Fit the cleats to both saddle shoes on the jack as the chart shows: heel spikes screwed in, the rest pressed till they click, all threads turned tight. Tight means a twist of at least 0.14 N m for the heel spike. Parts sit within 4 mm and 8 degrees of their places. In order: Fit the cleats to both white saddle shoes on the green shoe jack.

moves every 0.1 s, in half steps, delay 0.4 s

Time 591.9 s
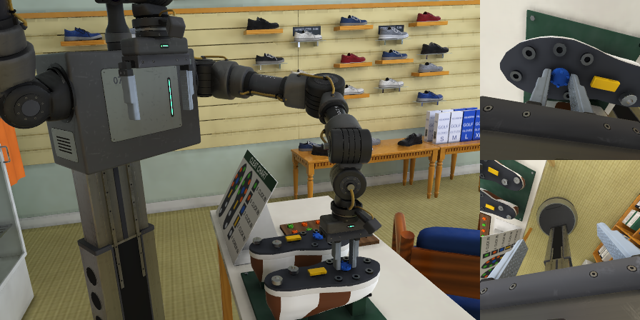C517 R461529412500600500434500425110e399434399 L554630437501600500402501483029e553534491

hold
L499508502e501498498
L499502502501500503510e502492501
hold
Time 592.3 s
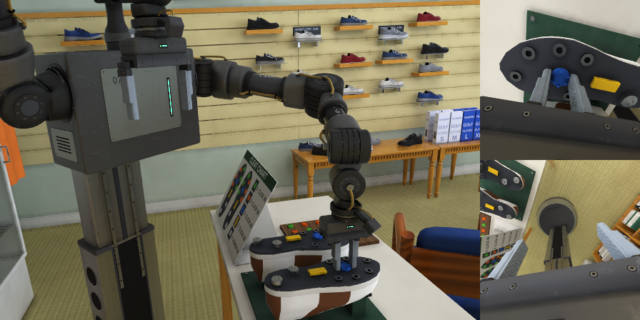C517 R461529412500600500434500425110e399434399 L554630437501600500402501483029e553535491

L500500500
hold
L499494502
L499484502
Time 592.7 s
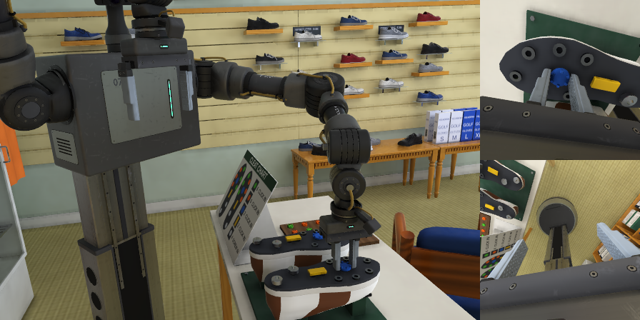C517 R461529412500600500434500425110e399435399 L554630437500600500401500483039e554534491

L502472505
L506460528
L511456557500500500492
L520466592
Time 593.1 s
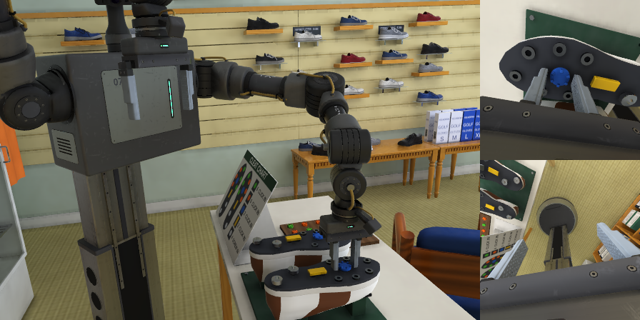C517 R461529412500600500434500425110e399435399 L554629437500600500401500483039e554533491

L525484617
L528496632e531488622
L528500632e522486622
L527500629
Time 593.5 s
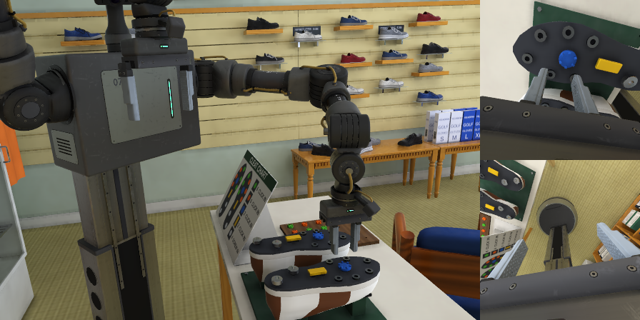C517 R461529412500600500434500425110e399435399 L556621447500600500402500483031e559528503

L525500630
L526502631502498501500
L526506628
L526524624
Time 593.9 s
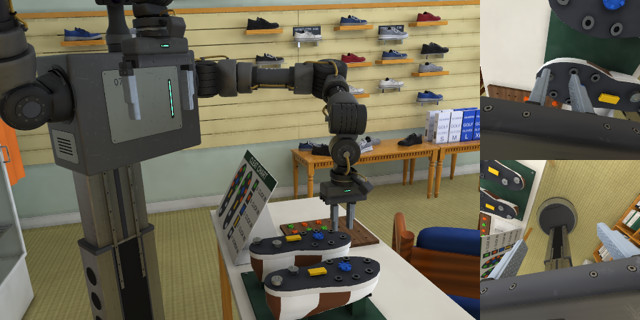C517 R461529412500600500434500425110e399435399 L562621474500600499402500483031e564525528

L524546618
L521572606e477524574
L519588589500498500500e482530547
L516600569
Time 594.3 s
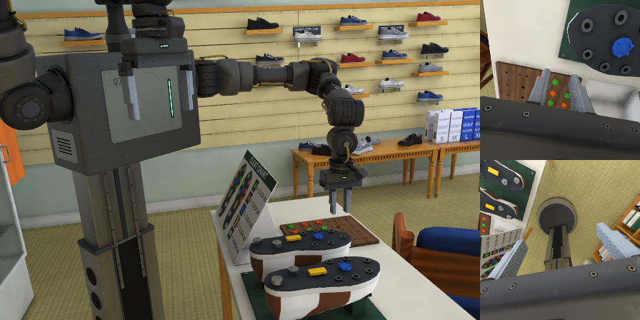C517 R461529412500600500434500425110e399435399 L568622500500600500402500482031e562526554

L511604553
L507594531
L503574511
L500546500
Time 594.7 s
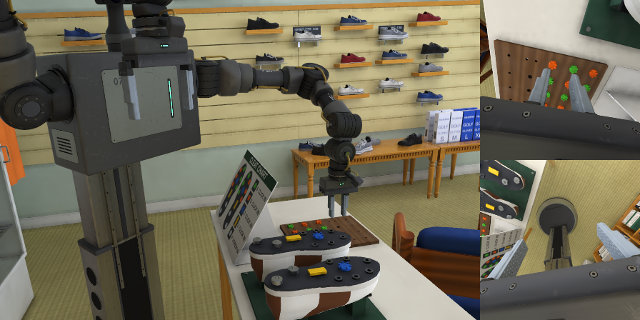C517 R461529412500600500434500425110e399435399 L572642521499600500402499481031e558532565

L499524497
hold
L498502499
hold
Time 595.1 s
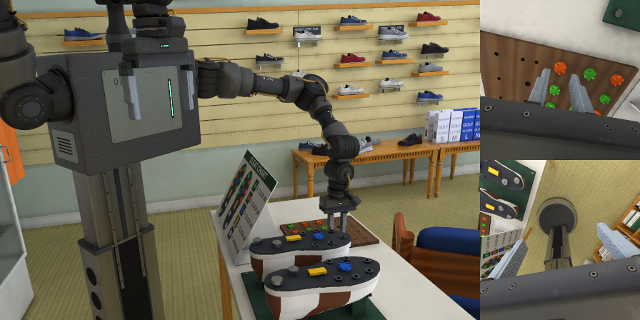C517 R461529412500600500434500425110e399435399 L573655523499600500402499481031e557541562

hold
L500500500
L500508500
L499520502
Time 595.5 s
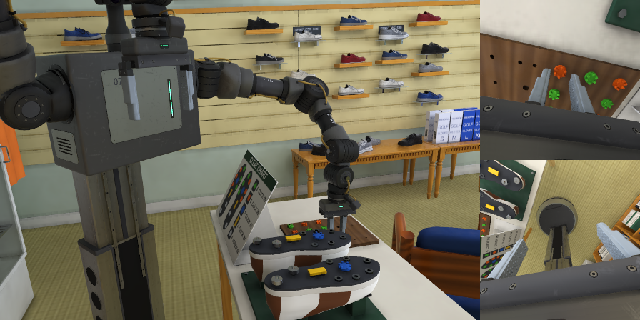C517 R461529412500600500434500425110e399435399 L573656523500600500402500481031e557541562

L499526502
L500524500
L500516500500500500469
L500506500
hold
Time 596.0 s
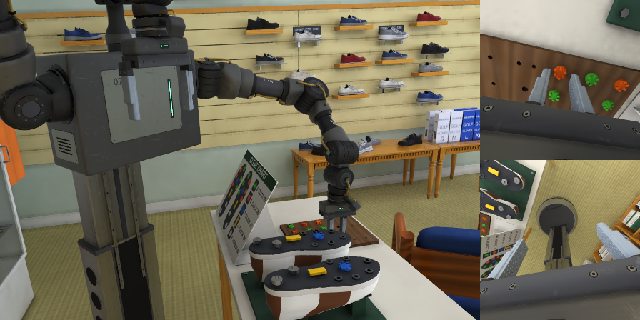C517 R461529412500600500434500425110e399435399 L573659524500600500402500481031e557544561

hold
hold
hold
L500492500
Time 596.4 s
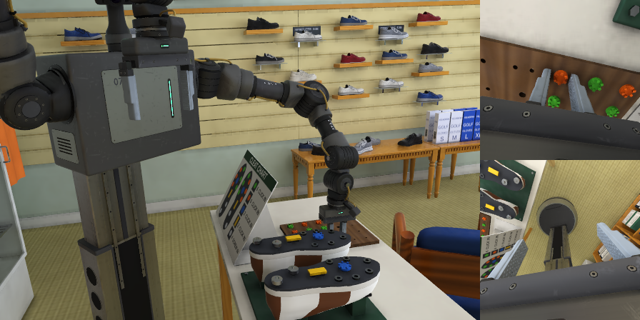C517 R461529412500600500434500425110e399435399 L573662524500600500402500481021e557545560

L500478500e503480508
L497456496500504500500e503466515
L494434490500510500500e502456522
L485416476500516500500
L476408460500520500500
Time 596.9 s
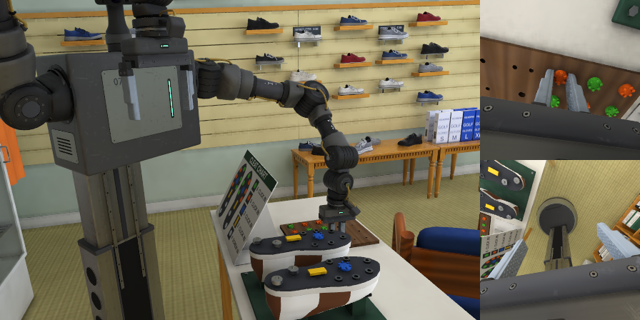C517 R461529412500600500434500425110e399435399 L573661523500600500402500481021e557543561

L465410446502524501500
L460414438502526501500
L452420432502526501500
L447428429502524501500e518466448
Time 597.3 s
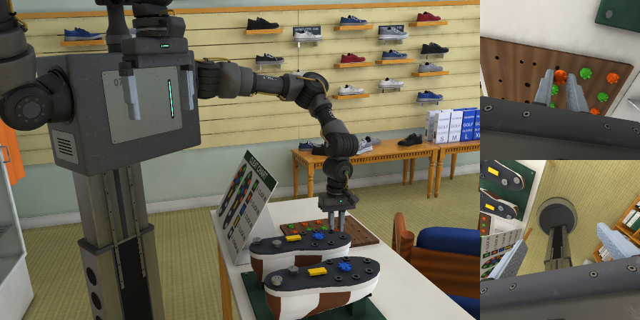C517 R461529412500600500434500425110e399435399 L571647520500600499401500489021e558535564

L439438423502526501500
L432454419499524502500
L424474420499522502500
L422492421500520500500
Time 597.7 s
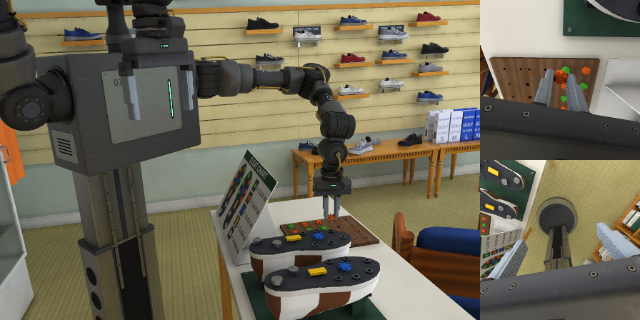C517 R461529412500600500434500425110e399435399 L562629508501600500400501507021e561528558

L429510434502514501500e508508403
L443528450
L466534471499502502500
L485528490
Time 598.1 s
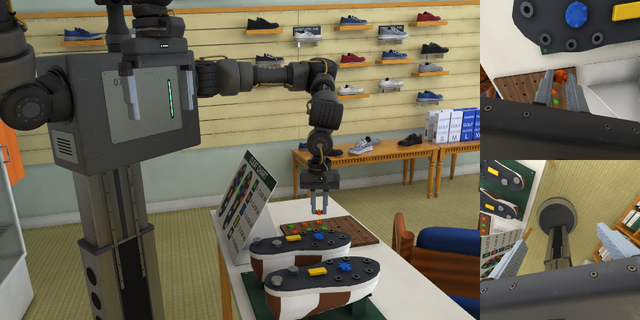C517 R461529412500600500434500425110e399435399 L548621492500600500403500523021e564526541

L498514499
hold
hold
hold
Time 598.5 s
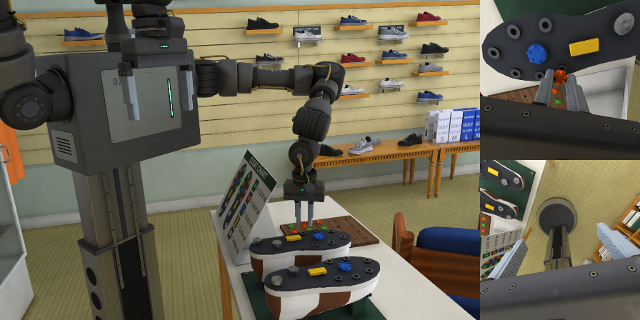C517 R461530411500600500434500425110e399435399 L538626482500600501404500528021e564530530

L497502501
L498506504
L500510504
L501512503
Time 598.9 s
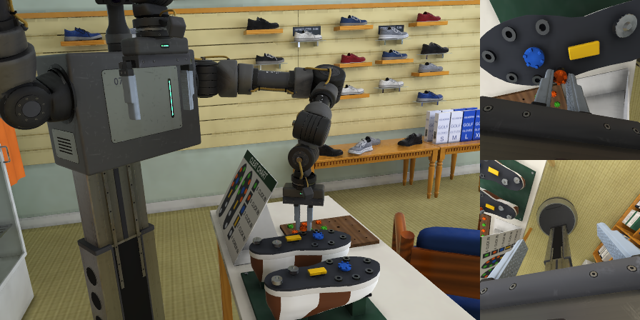C517 R461529412500600500434500425110e399435399 L538627483500600500404500528021e564530530

L500512500
L500512500
L500512500
L500516500
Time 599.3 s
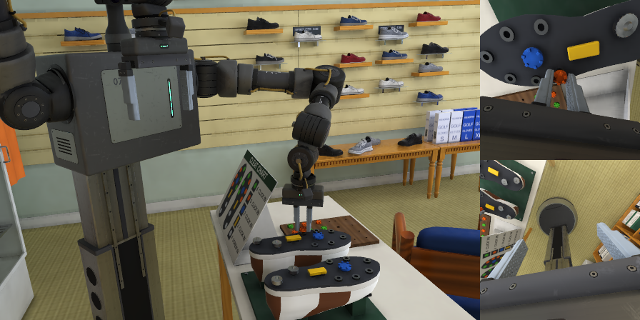C517 R461529412500600500434500425110e399435399 L538629483500600500404500528021e564532530

L500518500500500500500
hold
hold
hold
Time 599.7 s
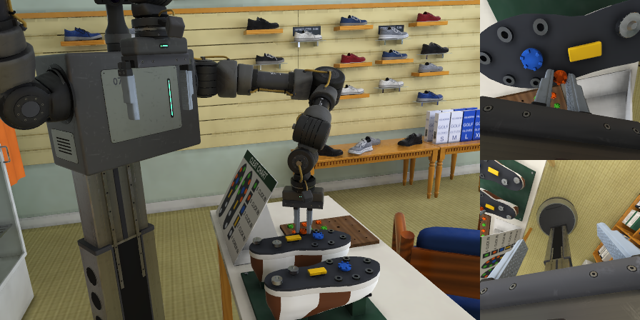C517 R461529412500600500434500425110e399435399 L538630483500600500404500528021e563532530

L500508500
L500502500500500500510
L500500500
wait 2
L499496502
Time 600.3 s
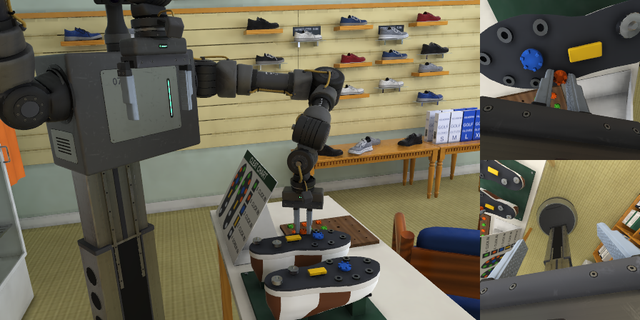C517 R461529412500600500434500425110e399435399 L538630483500600500404500528021e564533530

L499486502
L505472503500498500500
L524458515500492500500
L543454534500486500500
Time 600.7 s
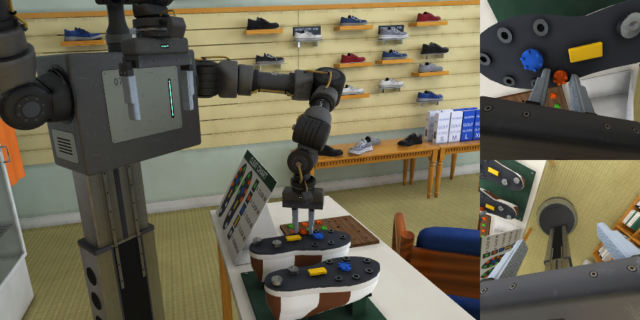C517 R461529412500600500434500425110e399435399 L538630483500600500404500528031e564532530

L563470557500482500500
L571494575499478502500e490486596
L567520587499476502500e484502595
L556538592500474500500e480514591
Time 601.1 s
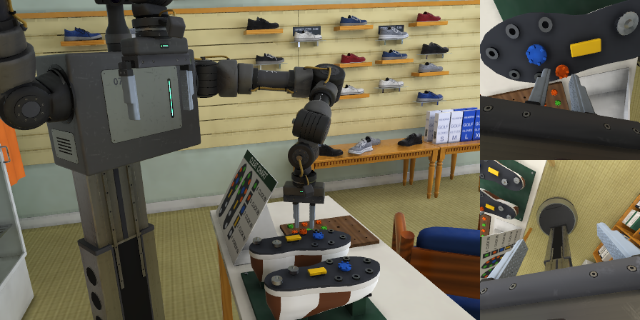C517 R461529412500600500434500425110e399435399 L541624485501600500403501525031e564527536

L537550594501474498500e476522585
L524556596501474498500e474520581
L509560595500476500500
L498564594500478500500
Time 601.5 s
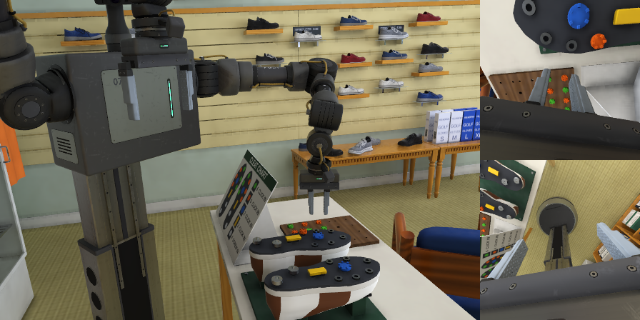C517 R461529412500600500434500425110e399435399 L554624500500600500400500509031e561527556

L490574588500480500500
L487580572500482500500
L490578545
L494566520
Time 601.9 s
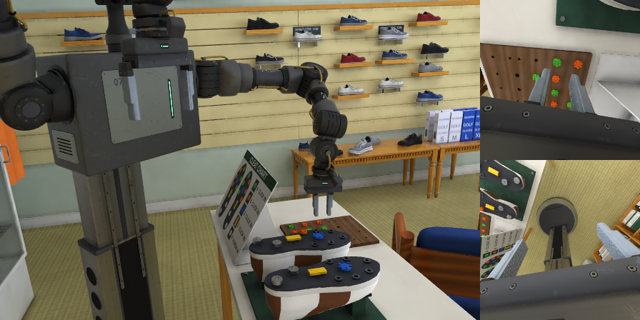C517 R461529412500600500434500425110e399435399 L559636520500600500400500491031e556531571

L498546504
L498524499
hold
hold
